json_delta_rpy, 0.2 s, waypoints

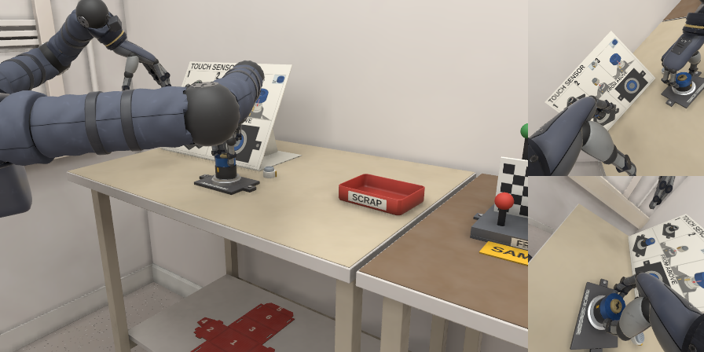R 555 -76 917, 1 0 -100, 9 100 0, 42, tips 15 18 124, 24 75 126, 6 75 125, -10 43 56, -22 42 51. L 458 144 1062, 0 0 -100, -100 0 0, 96, tips 15 12 123, 21 -106 124, 4 -106 125, -13 -107 122, -28 -104 102. Base. Camera 30 -1017 1209, 53 79 -30, 82 -57 -3

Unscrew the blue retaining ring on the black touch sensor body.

{"right": {"position": {"x": -0.1, "y": 0.4, "z": -0.6}, "rotation": {"roll": 0.5, "pitch": 0.3, "yaw": 41.8}, "grip": 0.28, "thumb": {"thumb_x": 0.9, "thumb_y": 23.9, "thumb_z": -5.0}, "index": {"index_x": -1.4, "index_y": -13.2, "index_z": -2.4}, "middle": {"middle_x": -0.1, "middle_y": -12.1, "middle_z": -3.0}, "ring": {"ring_x": -0.1, "ring_y": 0.3, "ring_z": -0.1}, "little": {"little_x": 0.6, "little_y": -0.7, "little_z": 0.3}}, "left": {"position": {"x": 0.1, "y": -0.2, "z": -0.1}}, "base": {"forward": 0.1, "left": 0.0, "turn_left": 0.0}}
